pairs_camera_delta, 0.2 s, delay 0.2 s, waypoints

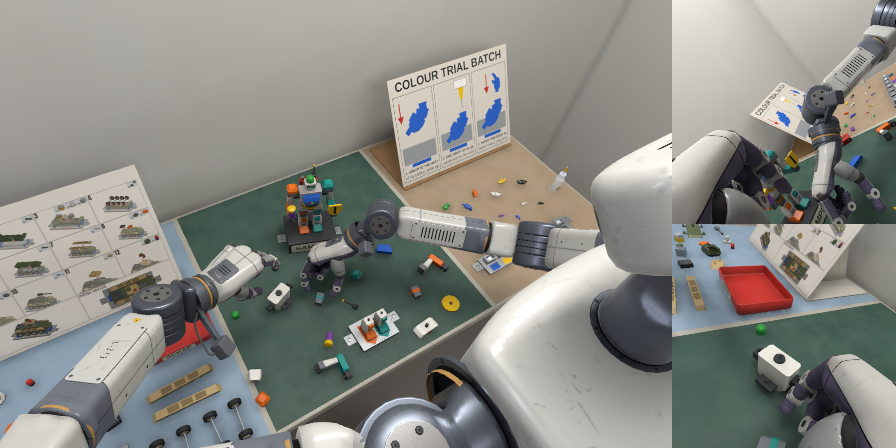R -37 148 1037, -15 89 42, -97 -20 9, 27, tips 15 17 124, 15 76 126, 7 43 74, -10 40 66, -21 39 60. L -129 101 837, 28 24 93, -58 82 -4, 22, tips 15 -21 124, 15 -73 126, 6 -44 74, -10 -40 66, -21 -39 59. Base. Camera 960, 5 -61 -79

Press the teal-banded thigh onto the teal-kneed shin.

R: position x=+0 y=+14 z=+15 grip=-9 thumb thumb_x=+0 thumb_y=+6 thumb_z=+0 index index_x=+0 index_y=-6 index_z=+0 middle middle_x=+0 middle_y=+0 middle_z=+0 ring ring_x=+0 ring_y=+1 ring_z=-1 little little_x=+0 little_y=+0 little_z=+0 | L: position x=+1 y=+0 z=+1 rotation rx=-0.1 ry=-0.5 rz=-0.3 grip=+1 thumb thumb_x=+0 thumb_y=-1 thumb_z=+0 index index_x=+0 index_y=-1 index_z=+0 middle middle_x=+0 middle_y=+0 middle_z=+0 ring ring_x=+0 ring_y=+0 ring_z=+0 little little_x=+0 little_y=+0 little_z=-1 | base forward=+0 left=+0 turn_left=+0.1
